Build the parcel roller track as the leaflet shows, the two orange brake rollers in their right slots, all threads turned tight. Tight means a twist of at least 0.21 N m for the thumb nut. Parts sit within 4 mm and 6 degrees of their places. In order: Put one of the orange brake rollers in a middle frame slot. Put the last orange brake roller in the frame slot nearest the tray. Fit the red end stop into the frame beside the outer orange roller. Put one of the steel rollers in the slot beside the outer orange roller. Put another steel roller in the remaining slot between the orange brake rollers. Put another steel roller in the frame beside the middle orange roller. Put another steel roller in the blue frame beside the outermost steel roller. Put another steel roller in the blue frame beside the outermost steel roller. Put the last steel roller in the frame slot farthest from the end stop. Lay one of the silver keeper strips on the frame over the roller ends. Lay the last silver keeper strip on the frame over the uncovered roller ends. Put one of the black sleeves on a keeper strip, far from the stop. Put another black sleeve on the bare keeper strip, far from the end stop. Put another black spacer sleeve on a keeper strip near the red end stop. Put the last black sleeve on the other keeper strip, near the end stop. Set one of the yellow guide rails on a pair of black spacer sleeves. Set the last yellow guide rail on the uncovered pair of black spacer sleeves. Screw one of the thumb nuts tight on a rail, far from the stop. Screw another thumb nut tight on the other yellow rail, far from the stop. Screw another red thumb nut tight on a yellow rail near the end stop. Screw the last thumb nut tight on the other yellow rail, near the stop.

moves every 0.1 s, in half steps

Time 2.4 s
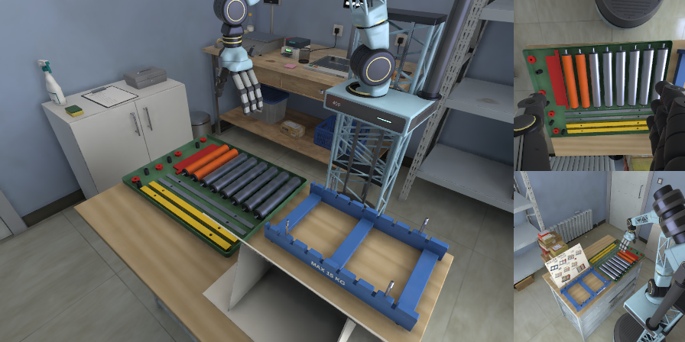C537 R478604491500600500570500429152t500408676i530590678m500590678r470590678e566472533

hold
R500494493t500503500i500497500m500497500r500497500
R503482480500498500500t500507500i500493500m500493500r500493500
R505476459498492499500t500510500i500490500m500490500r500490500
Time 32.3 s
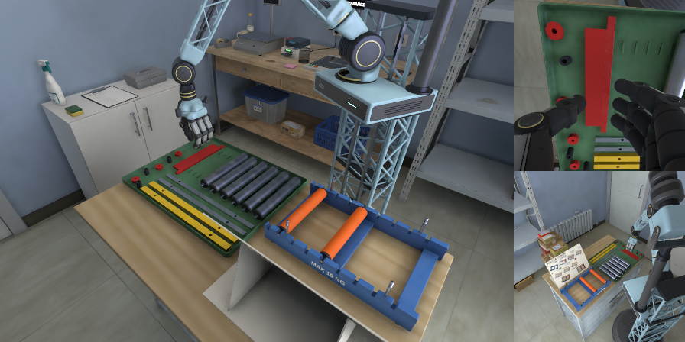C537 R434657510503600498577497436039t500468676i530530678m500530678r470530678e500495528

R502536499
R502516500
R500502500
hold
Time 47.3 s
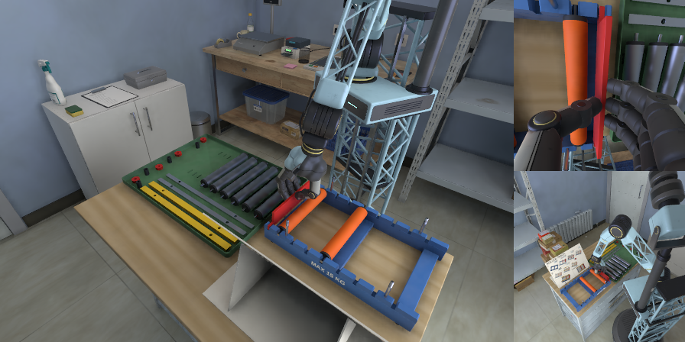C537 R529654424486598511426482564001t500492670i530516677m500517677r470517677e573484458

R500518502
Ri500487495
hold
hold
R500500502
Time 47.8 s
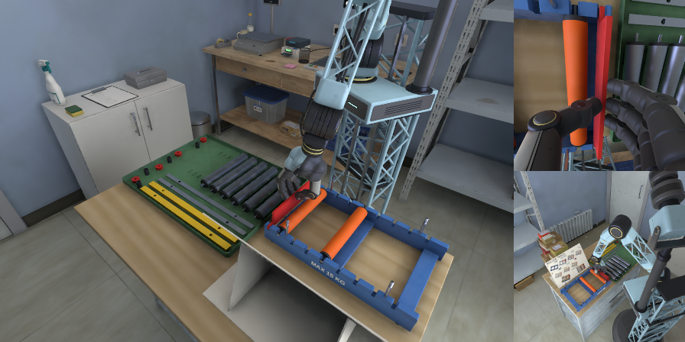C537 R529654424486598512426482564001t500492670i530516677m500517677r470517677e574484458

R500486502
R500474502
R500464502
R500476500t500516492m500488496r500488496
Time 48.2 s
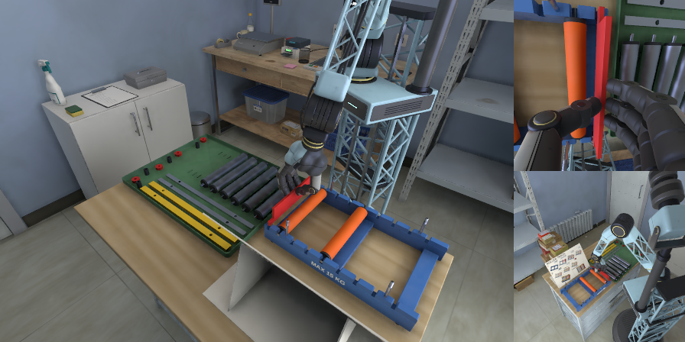C537 R529649424486598511426482564002t500492671i530516677m500516677r470517677e574481461

hold
hold
hold
R501496502
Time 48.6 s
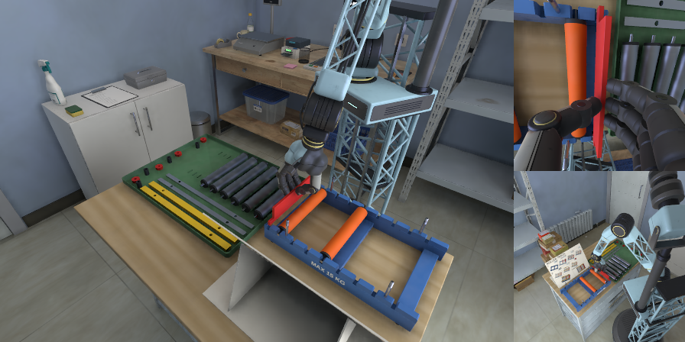C537 R529649424486598512425482564001t500492671i530516677m500516677r470517678e574481461

hold
R500504500
R500514502502500500500
R500520502
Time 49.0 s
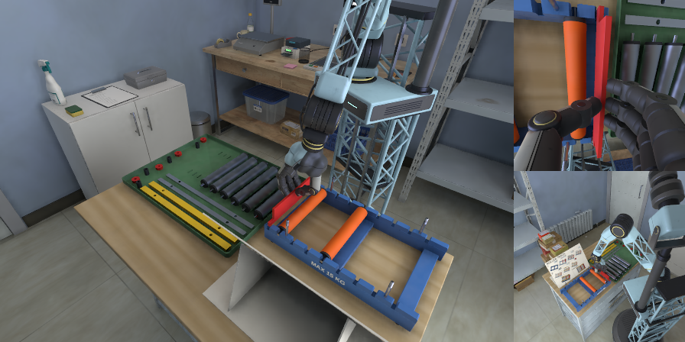C537 R529651424486598512426481564001t500492671i530516677m500516677r470516677e574482460

R500522500
R500520500500500502500
R500518500
R502516500
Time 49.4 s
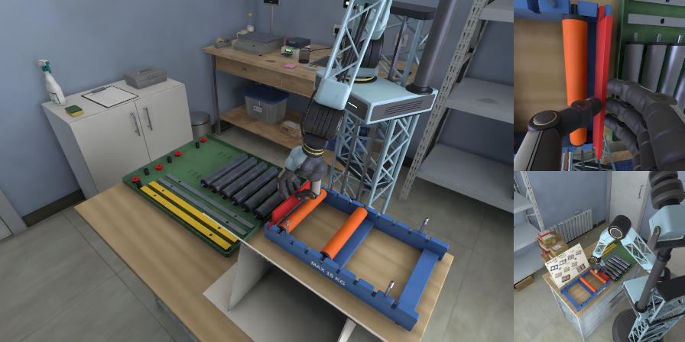C537 R529654424485598512426481564001t500492670i530516677m500517677r470517677e575484457

R500516502
hold
hold
R500500502
R500484502
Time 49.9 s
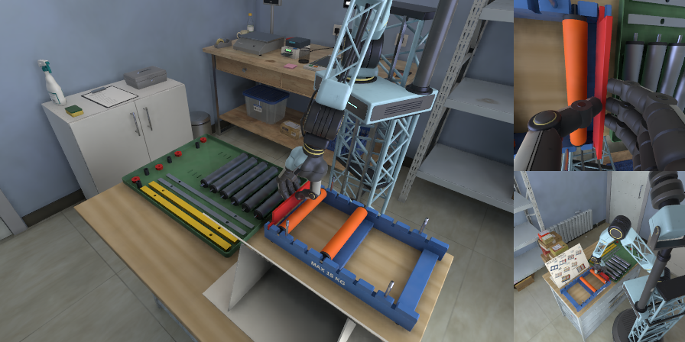C537 R529654424485598512426481564001t500492671i530516677m500517677r470517678e575484457

R499472504
R500464502
R500476500
hold
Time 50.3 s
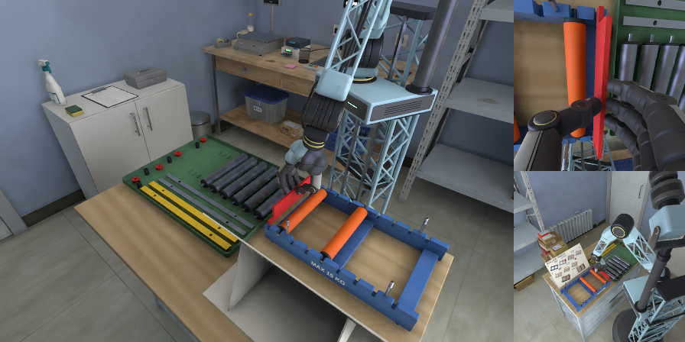C537 R529649424485598512426481564001t500492671i530516677m500517678r470517678e576481461

hold
hold
hold
hold
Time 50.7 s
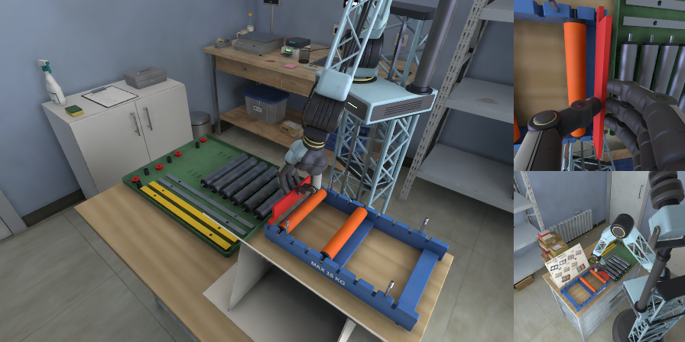C537 R529649424485598512426481564001t500492671i530516677m500517678r470517678e576481461

R498510501502500500500e493508494
R495520503
R495524503501502502500
R500522502
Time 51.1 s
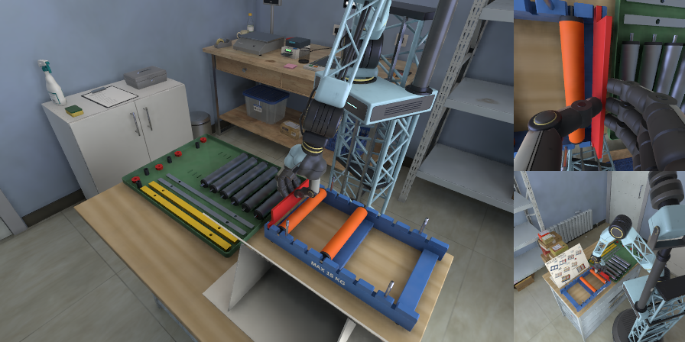C537 R528653424485598514426479564001t500492671i530516677m500517678r470517678e575483458

R502520499
R502518499
R500516498
hold
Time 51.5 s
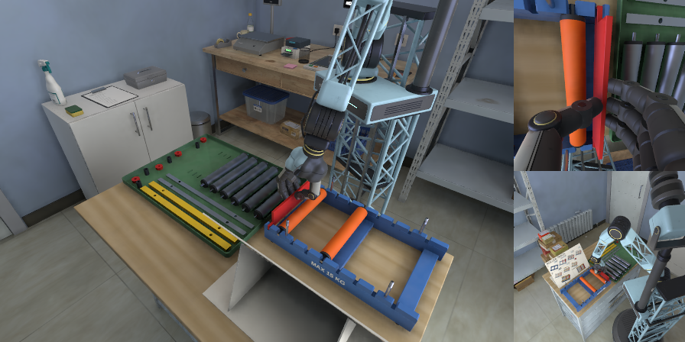C537 R529654424484598514427479565001t500493670i530517677m500517678r470517678e576485456

hold
hold
R500500500
R500484500t500513494m500487495
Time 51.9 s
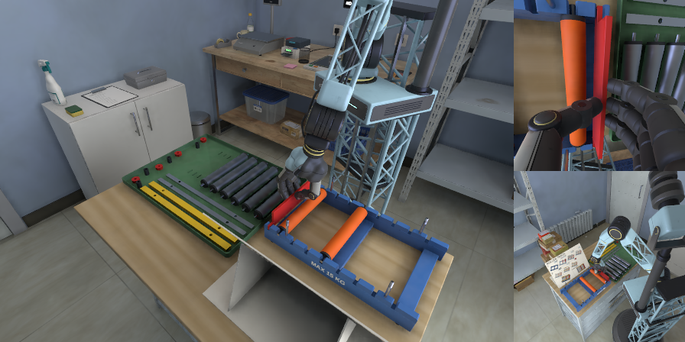C537 R529654424484598514427479564001t500493670i530517678m500517678r470517678e576485457

R500472500
R500464502
R500476500
R500492500
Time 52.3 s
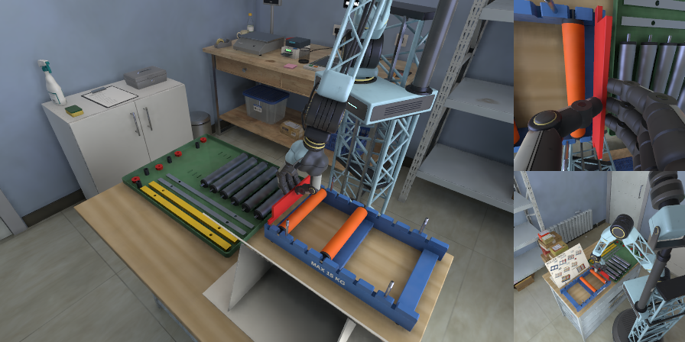C537 R528649424484598513426479565001t500493670i530517678m500517678r470517678e577481460

hold
hold
R504508499503498503500
R507518496506498508500
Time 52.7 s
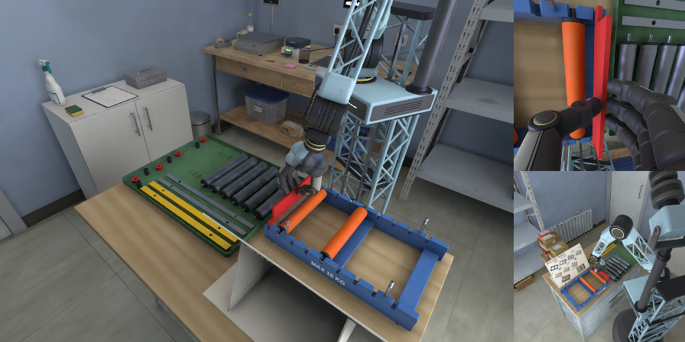C537 R529650424483597515426477564001t500493670i530517678m500517678r470517678e578482459

R508524494
R502522499
R495520503
R495518503t500515492
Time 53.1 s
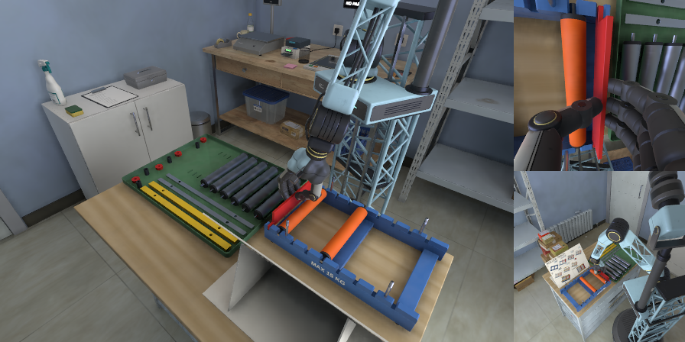C537 R529654424481597516427475563001t500493670i530517677m500517678r470517678e580486454

R498514501
hold
hold
R500498502t500513494
R498482501
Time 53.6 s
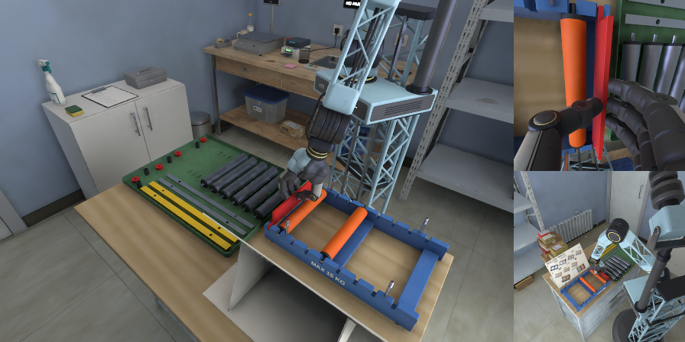C537 R529654424480597516427475563001t500493670i530517678m500517678r470517678e580486454

R498470501
R500464502
R500478502
R500492498
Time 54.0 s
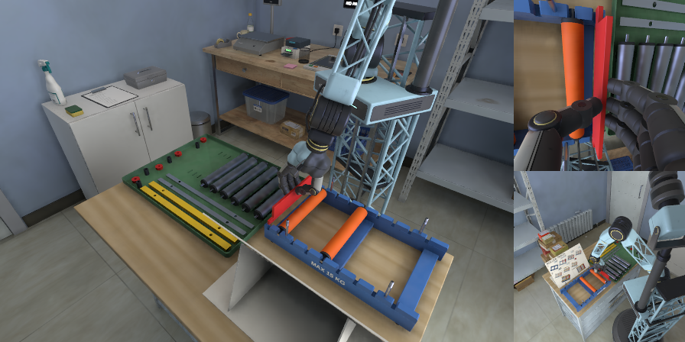C537 R529649424481597516427475563001t500493670i530517678m500517678r470517678e581483458

hold
hold
R500498502
hold
R500498502
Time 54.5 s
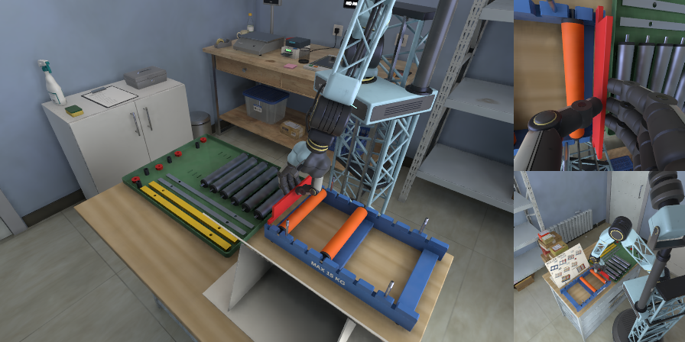C537 R529649424481597516427475563001t500493670i530517678m500517678r470517678e581483458

hold
hold
R500508500501500502500
R502518499
R503522497
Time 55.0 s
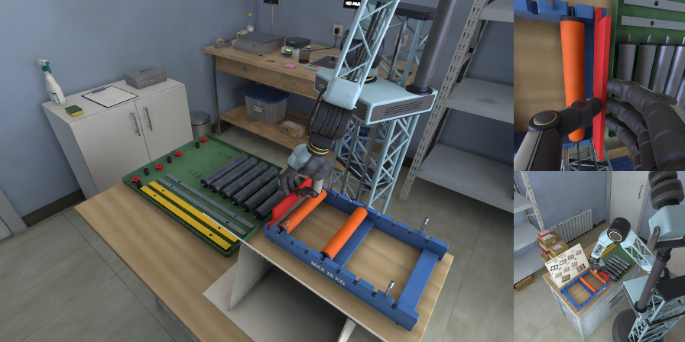C537 R529651424480597517427474563001t500493670i530517678m500517678r470517678e582484456

R500520498500500502500
R500512502t500515493i500487495
R502502500
hold
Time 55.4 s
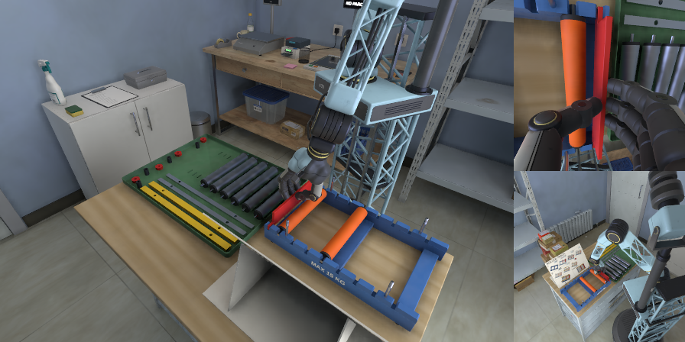C537 R529654424479596517427473563001t500492670i530517678m500517678r470517678e582486454

hold
R500500500
R500504500t500512494i500490496m500490496r500491496
Rt500504498i500497499m500497499r500497499
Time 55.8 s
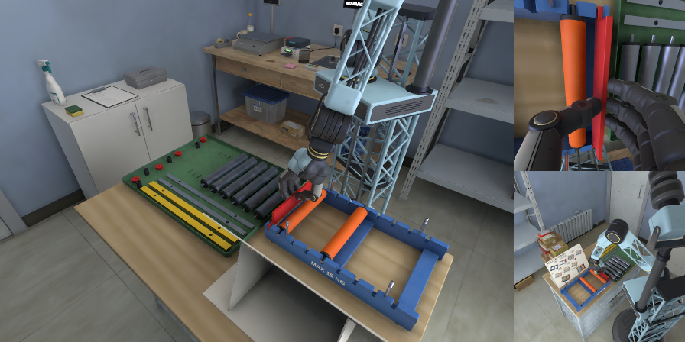C537 R529654424479596516427473563001t500493670i530517678m500517678r470517678e582487453

Rt500499500i500501500m500501500r500501500
hold
Rt500499501
Rt500499500i500500499m500500499r500500499
Rt500497500i500502499m500503499r500503499
Rt500496500i500503500m500503500r500503500
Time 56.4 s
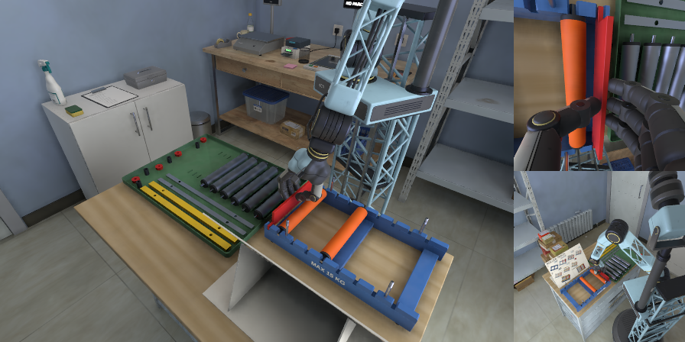C537 R529654424479596517427473563005t500491671i530519678m500519678r470519678e582487453

hold
Rt500495501m500500501r500500501
R500496500t500493503i500500501
R505480497t500492504
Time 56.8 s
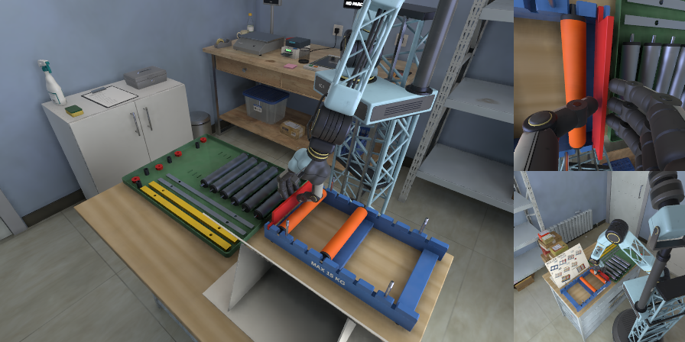C537 R529654423479596517427473563013t500485672i530522678m500522678r470522678e582487453

R507458496t500493504e503472530
R510434494t500495503
R504422499500496500500t500496502i500501500m500501500r500501500
R485432517500472498500t500493501i500504500m500505500r500505500
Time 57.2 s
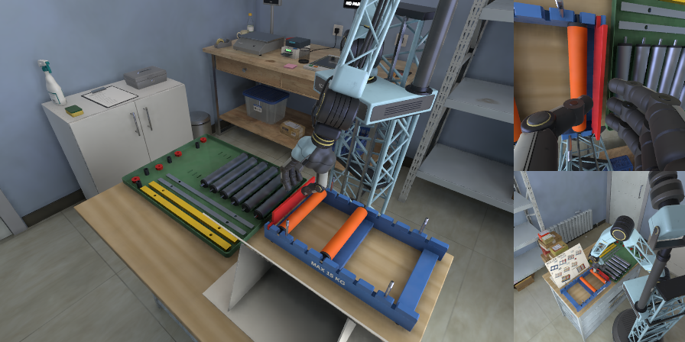C537 R531641422479596516426473562020t500478676i530522679m500521678r470521678e584478462

R464452538500446498500t500490500i500508500m500508500r500508500
R448476551500432498500t500491500i500508500m500508500r500508500
R447492553500428498500
R455500546502434499500
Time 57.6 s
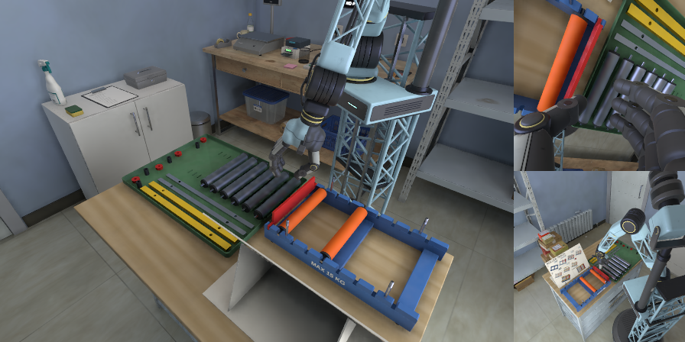C537 R521635432475597505406475522037t500469676i530530679m500529678r470529678e577470476

R461500542500442498500
R464498538500448498500
R464500538500450498500e457488541
R463500534500452498500e462492538
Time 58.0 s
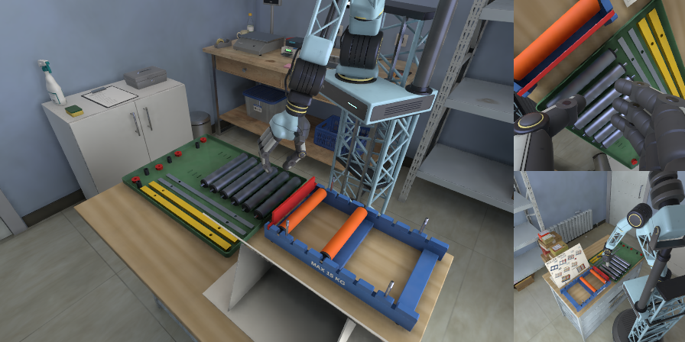C537 R513635440476597496405476481039t500468676i530530679m500530678r470530679e567467485

R465500532500454500500e459492539
R469498531500460500500e459494541
R474500529500464498500e459496539
R475500525500466498500e459498539
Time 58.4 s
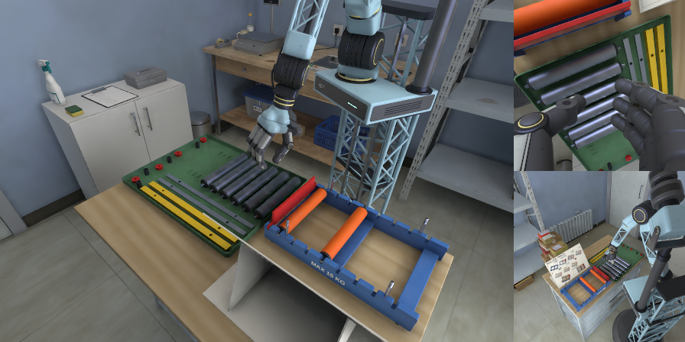C537 R506635446479597489415476452039t500468676i530530679m500530678r470530679e558466494

R475500525500466498500e456498543
R475500525498466500500e455498546
R473500524498468500500e455500546
R473500524500468498500e457502549
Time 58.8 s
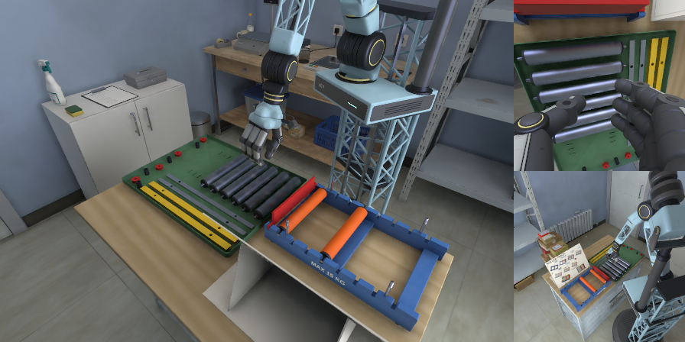C537 R501635451483597484430476433039t500468676i530530679m500530678r470530679e549466503

R475500525500466498500e457504549
R475500525500464500500e459504549
R473500526500464500500e456506551
R470500528500462498500e458510551
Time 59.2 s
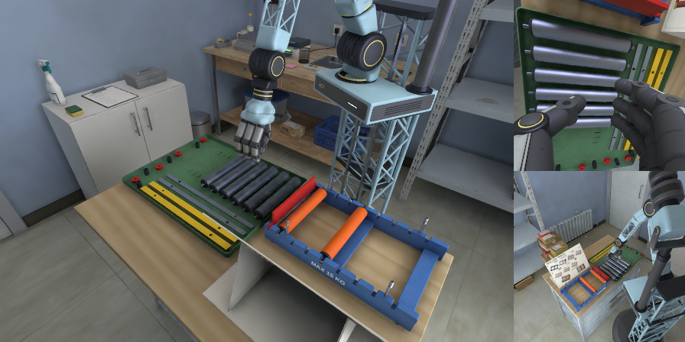C537 R495635456488597481450477416039t500468676i530530679m500530678r470530679e540467513

R470500528500460498500e461510548
R468500527500458500500e463512548
R465500532502454500500e464512546
R462500536502450499500e462514544
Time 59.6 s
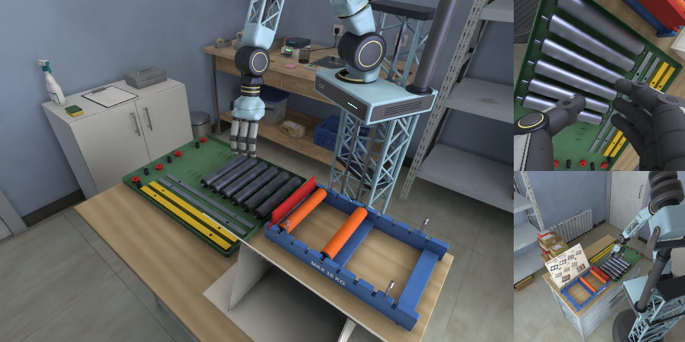C537 R488635463495598479480478405039t500468676i530530679m500530678r470530679e533469523

R460500537500446498500e458518551
R457502539500442500500e454524561
R454502544502436500500e451528564
R449500547502432500500
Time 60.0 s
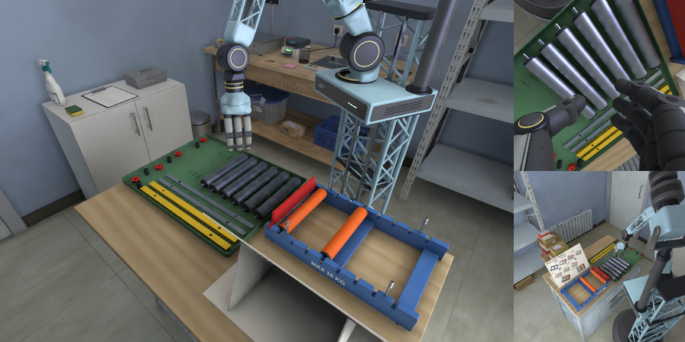C537 R480635470503598479516479404039t500468676i530530679m500530678r470530679e523474535

R447502548502428500500
R447510548502428500500
R452528544502434500500
R465558530502454500500
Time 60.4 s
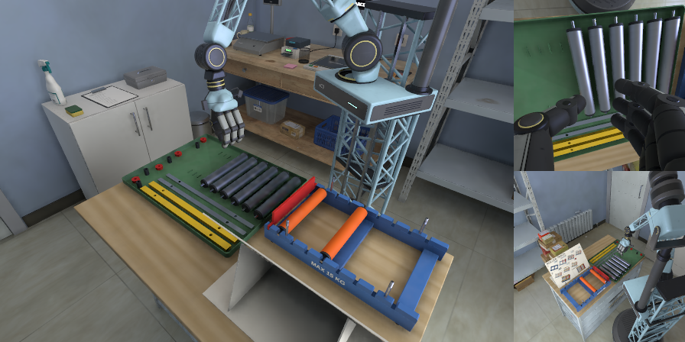C537 R468638482513598486568480429039t500468676i530530679m500530678r470530679e512483547

R480582515502474500500
R492590506
R500580500500498502500
R502562500
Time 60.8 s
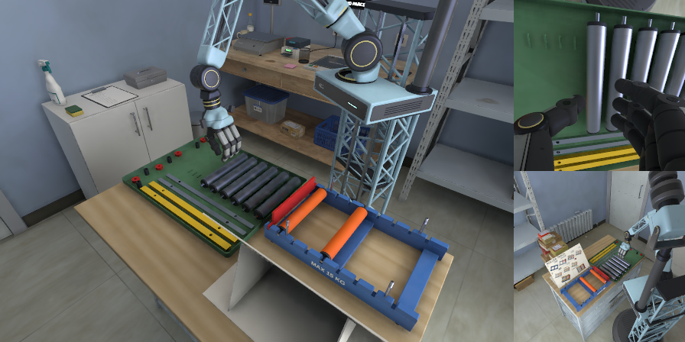C537 R465656484515598488576480438039t500468676i530530679m500530678r470530679e500495547

R502544500
R500522500
hold
R502498500
